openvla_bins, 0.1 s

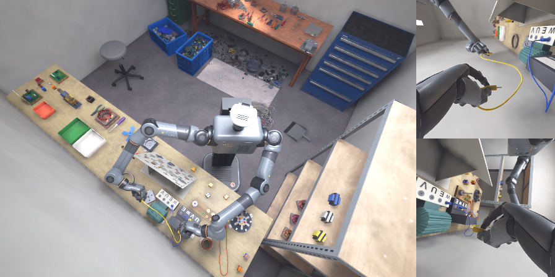R -404 373 1163, 19 95 23, 97 -21 9, 0, tips 23 40 123, 25 63 124, 6 40 64, -13 38 60. L -150 535 1074, -71 66 24, 67 74 -5, 0, tips 26 -54 117, 26 -75 125, 6 -40 65, -13 -37 59. Base. Camera 1517, 2 -43 -90

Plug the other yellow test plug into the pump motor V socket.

133 131 145 128 123 117 0 128 128 128 128 128 128 128 128 128 128 128 128 129 132 147 128 128 129 0 128 128 128 128 128 128 128 128 128 128 128 128 128 128 128
